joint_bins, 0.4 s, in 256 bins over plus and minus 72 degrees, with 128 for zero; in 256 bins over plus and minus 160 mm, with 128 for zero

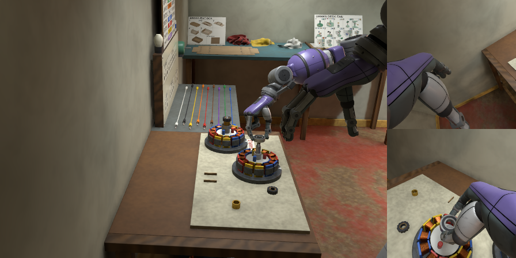R joints 34 76 -43 98 100 -38 -4, 420 -322 149, -11 36 -93, 97 25 -1, 21, tips 15 21 124, 14 70 125, 6 45 63, -10 43 55. L joints 88 65 -50 124 71 -96 51, 420 242 415, 0 0 -100, -100 0 0, 96, tips 15 12 123, 21 -106 124, 4 -106 125, -13 -107 122. Torso joints 530. Base. Camera 645 870 684, 0 -92 -39, -100 0 1

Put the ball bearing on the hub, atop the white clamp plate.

128 127 128 127 127 129 128 16 127 128 128 128 128 128 128 128 128 128 128 128 128 128 128 128 128 128 128 255 128 128 128 128 128 128 128 128 128 128 128 128 128 128 128 128
